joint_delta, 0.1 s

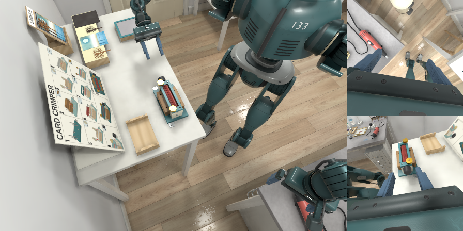R joints 77 116 -103 117 -26 51 -100, 294 -371 147, 44 75 -50, 87 -50 1, 52. L joints 97 53 -90 91 -86 95 -142, 498 299 202, 0 0 -100, 0 -100 0, 110. Torso joints 430. Base. Camera 761 78 832, -37 -27 -89, -61 79 1

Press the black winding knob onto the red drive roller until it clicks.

done
